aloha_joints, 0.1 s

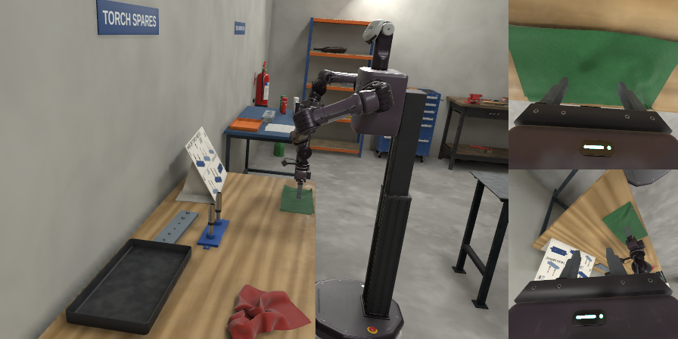R joints 92 110 -90 133 -63 17 62, 356 -323 317, 31 43 -85, -82 58 0, 46. L joints 69 13 -112 93 -64 -22 -11, 341 13 42, 0 0 -100, 0 -100 0, 90. Torso joints 877. Base. Camera 364 1921 775, 10 -94 -32, -99 -13 7
[1.204, 0.234, -1.956, 1.630, -1.118, -0.382, -0.192, 0.82, 1.601, 1.928, -1.573, 2.316, -1.108, 0.295, 1.079, 0.42, 0.877, 0.000, 0.000, 0.000]

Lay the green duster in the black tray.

[1.168, 0.231, -1.981, 1.601, -1.068, -0.412, -0.216, 0.82, 1.601, 1.928, -1.574, 2.315, -1.107, 0.295, 1.079, 0.42, 0.877, 0.000, 0.000, 0.000]
